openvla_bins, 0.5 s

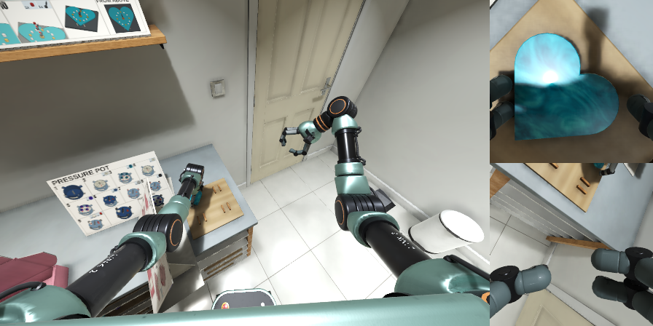R 172 -63 680, -60 46 65, -71 -69 -17, 28, tips 0 -23 130, 12 22 131, -12 23 131. L -269 179 894, -21 60 77, 32 -70 63, 92, tips 0 54 146, 12 -55 147, -12 -55 147. Base. Head -3 48. Camera 1620, 0 -67 -75

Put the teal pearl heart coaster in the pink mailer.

128 128 128 128 128 128 57 128 128 128 128 128 128 128 128 128 128 128 128 128 128 128 135 128 127 128 128 130 128 128 130 128 128 128 128 128 128
